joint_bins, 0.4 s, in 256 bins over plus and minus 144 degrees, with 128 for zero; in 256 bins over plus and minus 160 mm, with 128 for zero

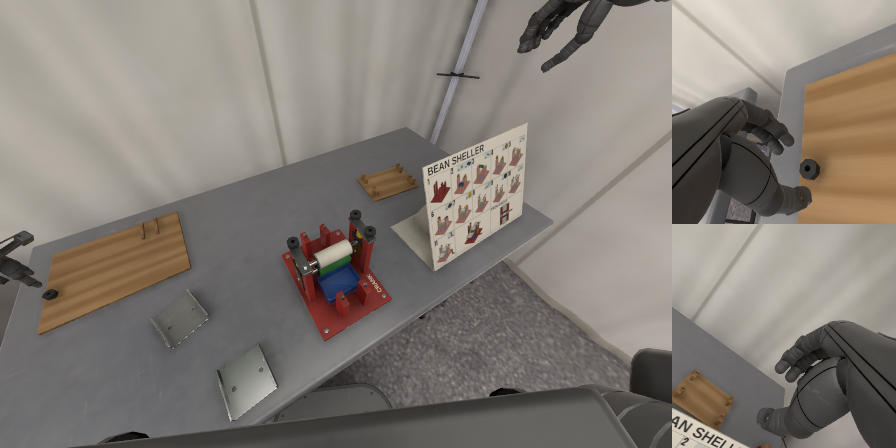R joints 111 71 -70 92 95 -75 4, 531 -360 1227, 28 10 -96, 90 33 29, 35, tips 12 15 104, 18 63 105, 3 63 105, -11 64 102, -23 65 92. L joints 83 88 -102 78 59 -51 66, 435 670 846, 0 -1 -100, -51 -86 1, 39, tips 12 -13 104, 20 -65 106, 6 -65 105, -8 -34 55, -18 -33 50. Torso joints 665. Base. Camera 129 -6 1331, 64 -6 -77, -9 -100 0

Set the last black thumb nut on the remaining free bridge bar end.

128 128 128 128 128 128 128 111 128 128 128 128 128 128 128 128 128 128 128 128 128 128 128 132 126 122 125 129 129 129 125 128 128 128 128 128 128 128 128 128 128 128 128 128 128 128 128 128 128 128
